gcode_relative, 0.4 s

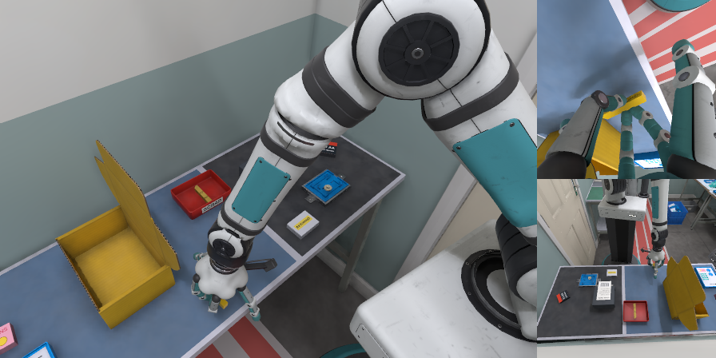R 405 342 850, 13 15 -98, -30 95 11, 10, tips 0 -14 146, 95 -31 142, 7 10 146, -7 10 146, -97 -32 142. Base. Camera 50 453 1582, 58 -39 -71, -52 -85 3

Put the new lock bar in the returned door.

G91 G1 X37.0 Y-69.7 Z34.6 A11.0 B-11.8 C-11.5 S0.0
M100 (index) -4.2 1.7 1.8
M100 (middle) 1.0 -0.8 -0.6
M100 (ring) -1.1 -0.1 0.0
